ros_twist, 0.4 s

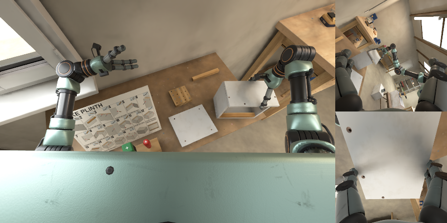R 504 -449 221, -2 3 -100, 100 2 -2, 126, tips 0 -82 142, 12 80 143, -12 80 143. L 522 140 433, 23 -97 12, -49 -1 87, 126, tips 0 90 136, 12 -88 137, -12 -88 137. Base. Camera 116 0 820, 42 0 -91, 1 -100 0

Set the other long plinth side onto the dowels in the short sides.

right_twist: {linear: {x: 0.053, y: -0.019, z: -0.012}, angular: {x: -0.02, y: 0.01, z: 0.00}}
right_gripper: {position: 0.126}
right_thumb: {thumb_x: 0.000, thumb_y: 0.000, thumb_z: 0.000}
right_index: {index_x: 0.000, index_y: 0.000, index_z: 0.000}
right_middle: {middle_x: 0.000, middle_y: 0.000, middle_z: 0.000}
left_twist: {linear: {x: 0.000, y: 0.000, z: 0.000}, angular: {x: 0.00, y: 0.00, z: 0.00}}
left_gripper: {position: 0.126}
left_thumb: {thumb_x: 0.000, thumb_y: 0.000, thumb_z: 0.000}
left_index: {index_x: 0.000, index_y: 0.000, index_z: 0.000}
left_middle: {middle_x: 0.000, middle_y: 0.000, middle_z: 0.000}
cmd_vel: {linear: {x: 0.000, y: 0.000}, angular: {z: 0.000}}
